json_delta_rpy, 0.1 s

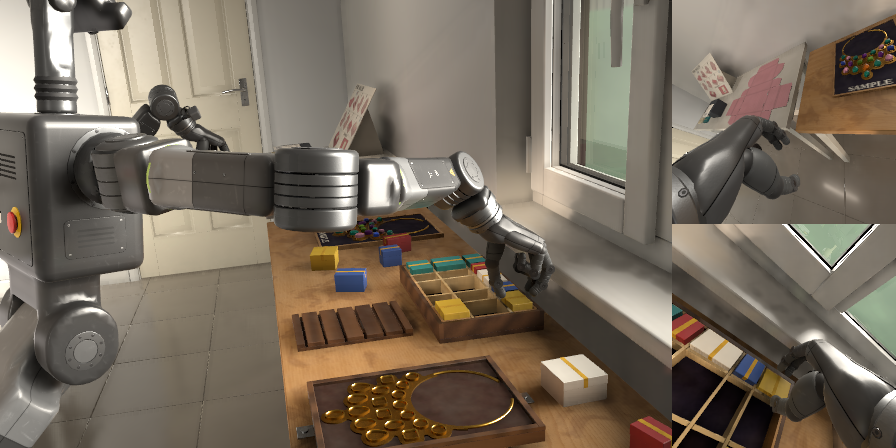R 508 -568 61, 1 0 -100, 81 -59 0, 37, tips 14 21 124, 24 73 125, 6 73 125, -10 43 56, -22 42 51. L 516 300 172, 0 0 -100, -100 0 0, 47, tips 15 -16 125, 24 -78 126, 6 -78 126, -10 -40 66, -22 -39 59. Base. Camera -340 -1070 466, 65 71 -28, 72 -69 -8

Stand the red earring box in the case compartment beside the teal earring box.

{"right": {"position": {"x": -10.8, "y": -15.3, "z": 8.1}, "rotation": {"roll": 0.0, "pitch": 0.4, "yaw": -3.5}, "grip": 0.40, "ring": {"ring_x": 0.0, "ring_y": -1.0, "ring_z": 4.0}}, "left": {"position": {"x": -0.1, "y": 0.3, "z": -0.1}}}
